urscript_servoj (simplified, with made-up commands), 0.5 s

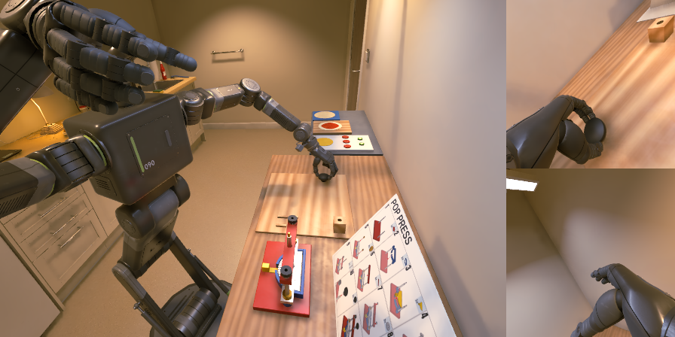R joints 116 54 -63 112 -132 95 -58, 491 -270 686, 85 35 -39, 45 -88 19, 96, tips 15 -12 123, 21 106 124, 4 106 125, -13 107 122, -28 104 102. L joints 64 83 -100 81 94 -17 -2, 413 569 48, 0 0 -100, -100 -3 0, 41, tips 15 -18 124, 24 -75 125, 6 -74 125, -10 -40 57, -21 -41 52. Torso joints 387. Base. Camera 693 -460 716, -47 73 -50, 87 49 -10
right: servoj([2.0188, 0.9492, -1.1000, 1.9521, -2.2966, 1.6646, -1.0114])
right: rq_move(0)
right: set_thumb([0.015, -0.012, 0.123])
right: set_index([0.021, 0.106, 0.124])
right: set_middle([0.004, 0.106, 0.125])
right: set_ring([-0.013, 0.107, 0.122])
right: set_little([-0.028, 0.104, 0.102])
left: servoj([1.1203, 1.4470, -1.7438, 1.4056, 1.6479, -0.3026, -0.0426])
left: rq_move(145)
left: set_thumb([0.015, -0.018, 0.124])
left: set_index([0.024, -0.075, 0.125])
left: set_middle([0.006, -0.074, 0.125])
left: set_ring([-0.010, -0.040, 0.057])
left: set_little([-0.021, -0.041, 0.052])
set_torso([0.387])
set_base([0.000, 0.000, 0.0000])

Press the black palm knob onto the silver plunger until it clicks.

left: servoj([1.1661, 1.5009, -1.6977, 1.4654, 1.6028, -0.3921, -0.0117])
left: rq_move(184)
left: set_thumb([0.016, -0.035, 0.121])
left: set_index([0.023, -0.066, 0.123])
left: set_middle([0.006, -0.066, 0.123])
left: set_ring([-0.010, -0.042, 0.056])
set_base([0.000, 0.000, -0.0001])
